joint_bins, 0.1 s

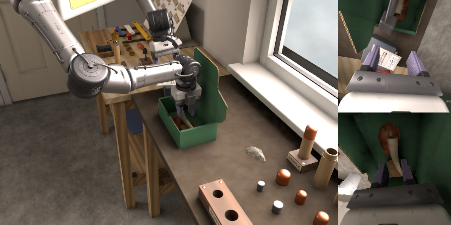R joints 54 18 -81 82 57 -83 -77, 503 -40 68, 0 0 -100, 62 78 0, 32. L joints 20 17 -47 127 20 -110 20, 375 53 169, 28 -13 -95, -60 -79 -7, 65. Torso joints 410. Base. Camera 952 -883 738, -43 70 -58, 86 52 -1

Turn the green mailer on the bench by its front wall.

130 135 130 137 131 124 129 86 128 128 128 128 128 128 128 177 128 128 128 128
